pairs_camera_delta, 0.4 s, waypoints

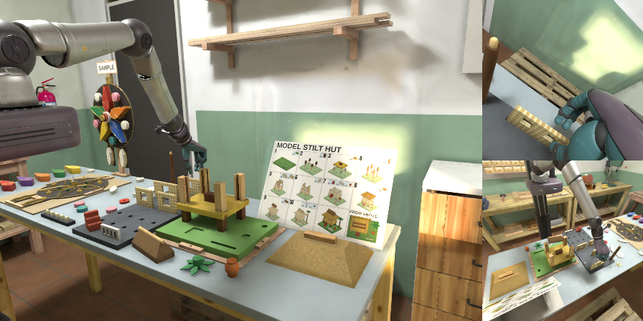R -188 36 1338, 5 97 23, 54 -22 81, 25, tips 15 27 124, 24 67 126, 7 66 125, -10 40 66, -22 39 60. Base. Camera 455, -4 -97 -23

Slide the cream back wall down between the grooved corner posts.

position x=+1 y=+16 z=+26 rotation rx=-0.1 ry=+0.5 rz=+0.2 grip=+1 thumb thumb_x=+0 thumb_y=+0 thumb_z=+0 index index_x=+0 index_y=-1 index_z=+0 middle middle_x=+0 middle_y=+0 middle_z=+0 ring ring_x=+0 ring_y=-1 ring_z=+0 little little_x=+0 little_y=+0 little_z=+0 | base forward=+0 left=+0 turn_left=+0.0
